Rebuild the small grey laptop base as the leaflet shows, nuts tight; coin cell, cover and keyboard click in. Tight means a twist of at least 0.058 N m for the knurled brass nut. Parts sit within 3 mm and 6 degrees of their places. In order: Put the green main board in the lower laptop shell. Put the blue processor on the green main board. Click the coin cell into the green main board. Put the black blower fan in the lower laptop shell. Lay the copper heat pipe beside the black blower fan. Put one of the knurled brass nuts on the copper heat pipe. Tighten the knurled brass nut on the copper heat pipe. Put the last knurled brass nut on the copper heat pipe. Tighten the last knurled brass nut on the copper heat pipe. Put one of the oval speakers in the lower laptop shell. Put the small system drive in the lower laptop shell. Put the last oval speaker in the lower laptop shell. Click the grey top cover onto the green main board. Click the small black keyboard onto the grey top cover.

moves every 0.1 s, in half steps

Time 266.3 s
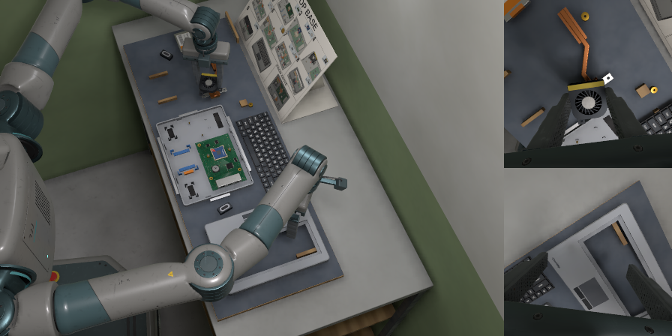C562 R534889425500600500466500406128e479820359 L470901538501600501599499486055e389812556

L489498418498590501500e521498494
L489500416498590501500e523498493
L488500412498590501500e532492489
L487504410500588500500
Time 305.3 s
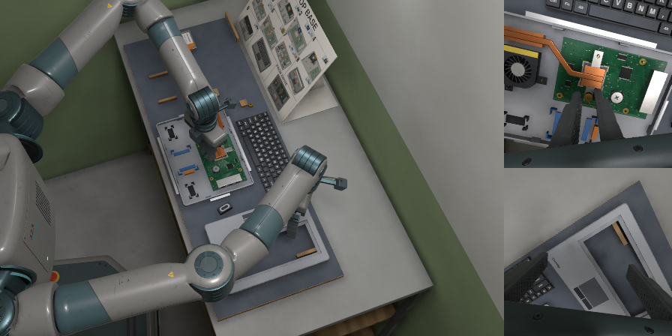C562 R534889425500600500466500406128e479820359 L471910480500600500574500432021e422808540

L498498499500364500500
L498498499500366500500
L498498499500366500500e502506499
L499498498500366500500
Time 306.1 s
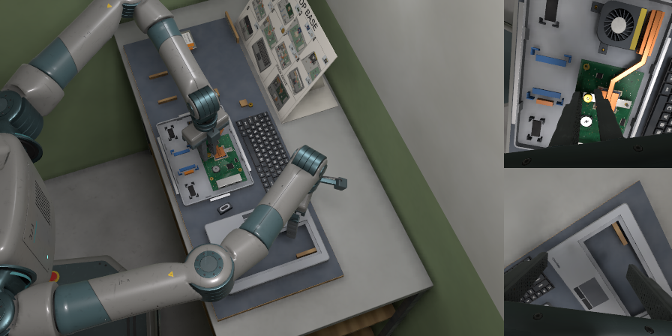C562 R534889425500600500466500406128e479820359 L471910480500600500569500573021e421809541

L497498497500366500500e502506499
L497498497500366500500
L498498499500364500500
L499498498500364500500e505506496
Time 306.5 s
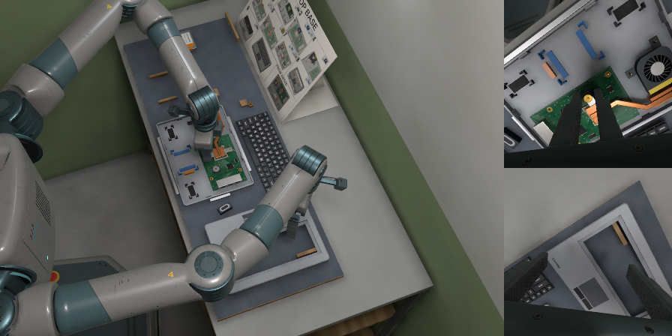C562 R534890425500600500466500406128e479820359 L471910480500600500508500600021e421810541

L499498498500364500500
L499498498500372500500
L497498497500408500500
L498498499
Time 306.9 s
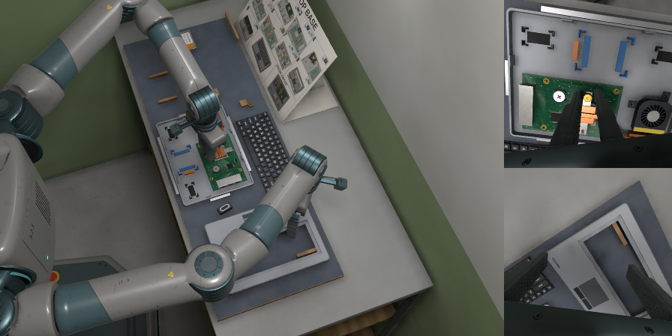C562 R534889425500600500466500406128e479820359 L471910480500600500438500578021e421811541

hold
L498498499500496500479
hold
hold
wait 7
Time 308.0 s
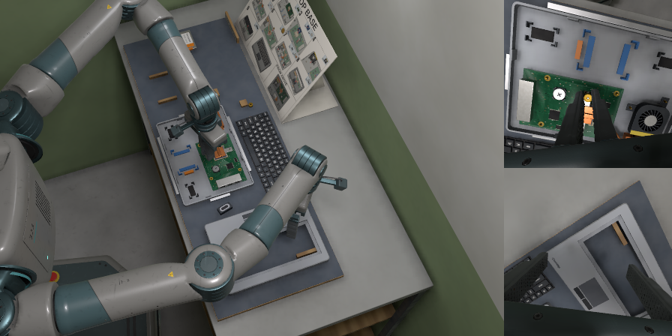C562 R534889425500600500466500406128e479820359 L471910480500600500435500576013e421812541

L498498499500544500500e507494494
L498498499500588500500
L498498499500622500500
L498498499500634500500e505496496
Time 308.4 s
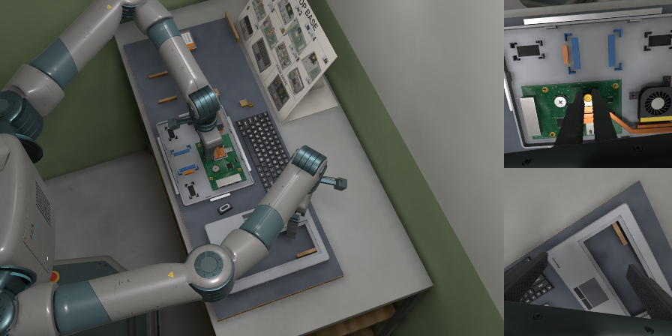C562 R534889425500600500466500406128e479820359 L471910480500600500467500595013e421811541

L498498499500636500500
L498498499500638500500
L498498499500638500500e507494494
L498498499500638500500
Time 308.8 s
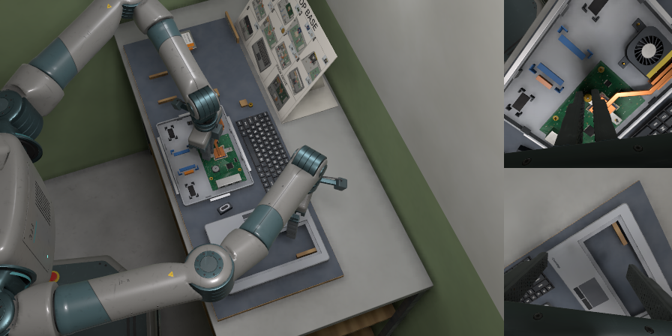C562 R534890425500600500466500406128e479820359 L471910480500600500544500590013e421810541

L499498496500638500500
L497498497502634499500e505496496
L497498497500614500500
L498498499500592500500
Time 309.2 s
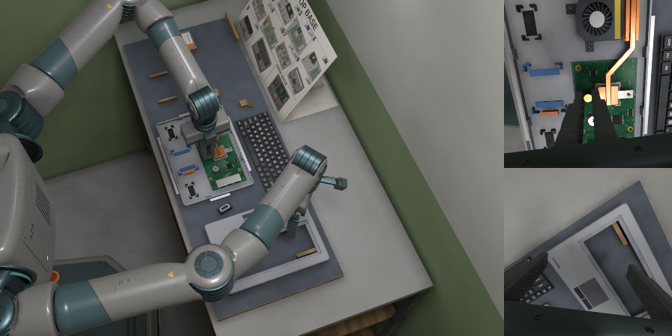C562 R534889425500600500466500406128e479820359 L471910480500600500594500535013e421809541

L499498498500574500500
L499498498500568500500e505496496
L498498499500564500500
L498498499500564500500
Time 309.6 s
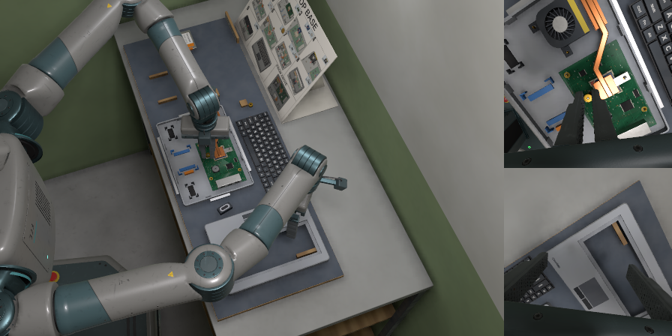C562 R534889425500600500466500406128e479820359 L471910480500600500600500494013e421809541

L497498497500564500500
L497498497500564500500
L498498499500564500500e507496494
L498498499500564500500
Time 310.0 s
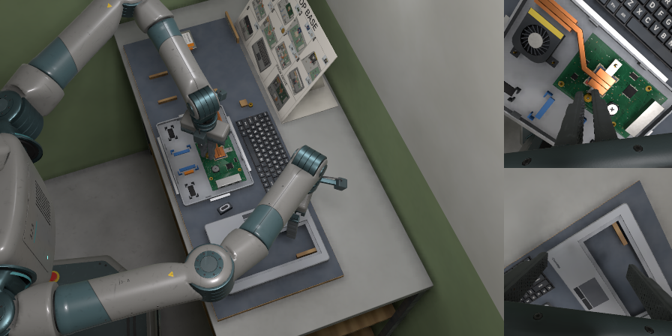C562 R534890425500600500466500406128e479820359 L471910480500600500591500458013e421808540

L498498499502564499500
L498498499502564499500
L498498499500564500500
L498498499500564500500
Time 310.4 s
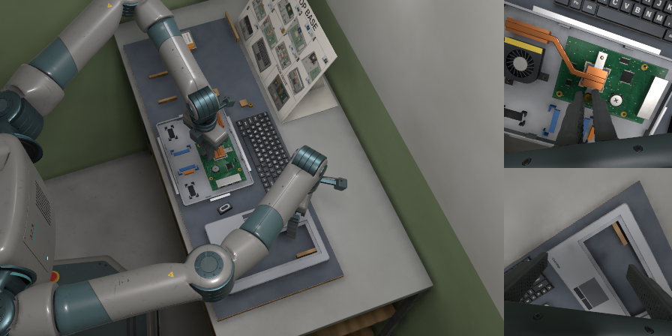C562 R534889425500600500465500406128e479820359 L471910480501600500569500428013e422808540

L498498499500564500500e507498494
L498498499500564500500
L498498499500564500500
L498498499500562500500
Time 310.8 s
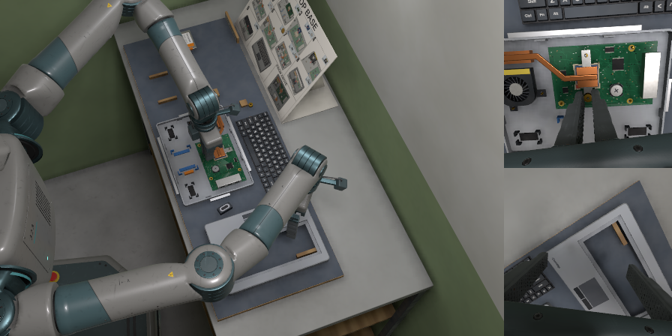C562 R534889425500600500466500406128e479820359 L471910480500600500539500408013e422807540

L498498499500550500500
L498498499500486500500
hold
hold
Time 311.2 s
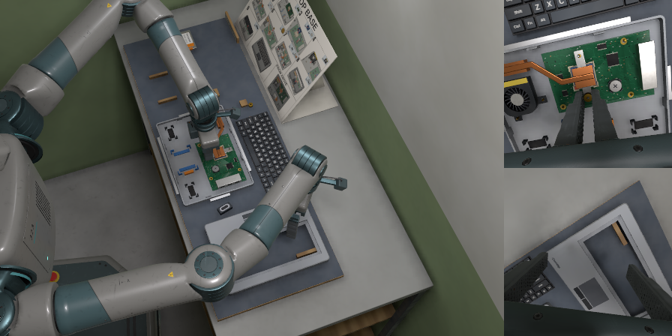C562 R534889425500600500466500406128e479820359 L471910480500600500532499405013e421808541

hold
hold
L499498498502528499500e509496493
L499498498502552499500
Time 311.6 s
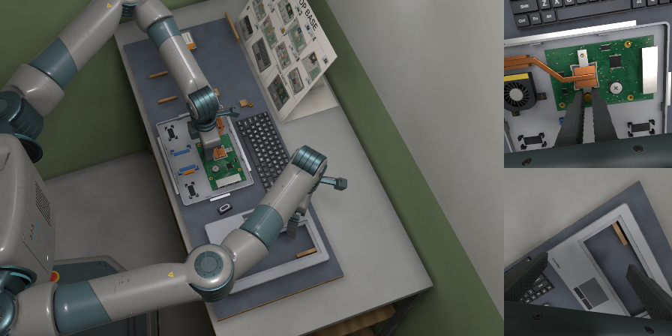C562 R534889425500600500466500406128e479820359 L471910480500600500533500406013e421808540

L498498499500552500500
L498498499500532500500
hold
hold
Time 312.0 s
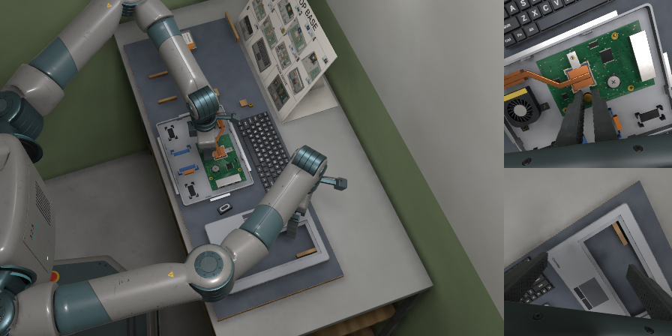C562 R534889425500600500466500406128e479820359 L471910480501600500512500401013e421808540

hold
hold
L498498499500502500510
L498498499500502500508
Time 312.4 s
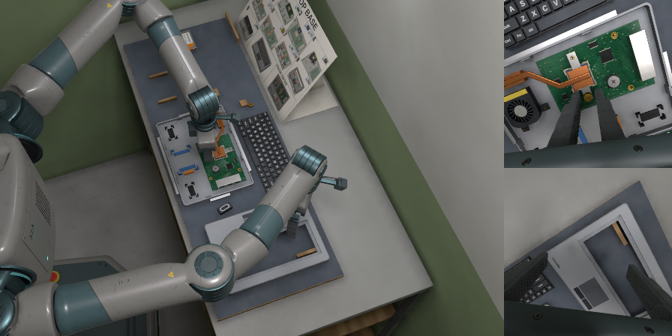C562 R534889425500600500466500406128e479820359 L471910480500600500511500401023e421808540

hold
hold
L499486496502498499500
L499468498
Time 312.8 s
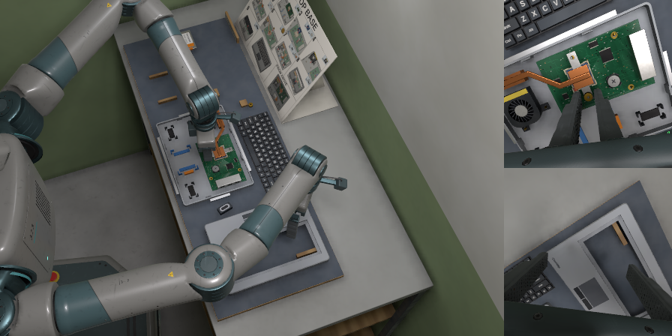C562 R534889425500600500466500406128e479820359 L471910480500600500511500401021e421808540

L506454507500484500500
L515452523500460500500e485476506
L523460537500436500500
L530472548500420500500
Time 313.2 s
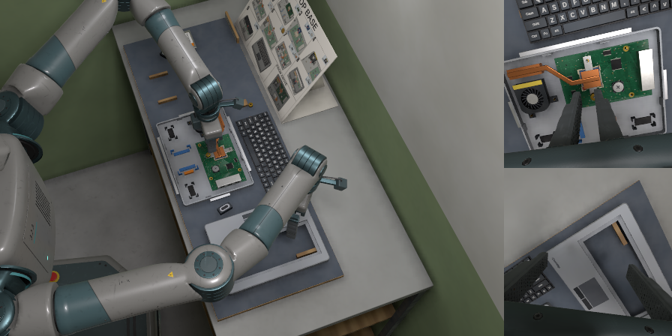C562 R534889425500600500466500406128e479820359 L474903484501600500534500406021e419804541

L534482553500414500503
L536490554500410500500e495500504
L534494553502410499500e500500500
L533496549502410499500e502502499
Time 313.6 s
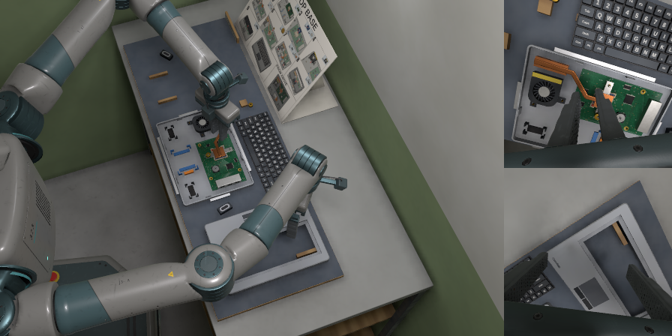C562 R534889425500600500466500406128e479820359 L480901494500600500576500435024e417804543

L532498547502410499500e502502499
L530498548501410498500e502504499
L530498548501410498500e507502496
L530496548501410498500e507502496
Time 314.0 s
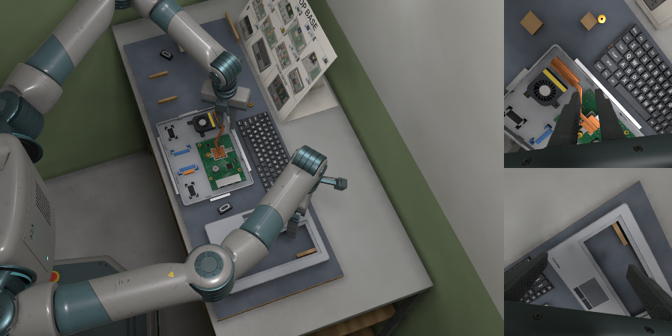C562 R534889425500600500466500406128e479820359 L485901501501600500597499475024e416804543

L530496546500410500503e507502496
L530496546500410500500e512502492
L530498546500410500500
L531498545502410499500
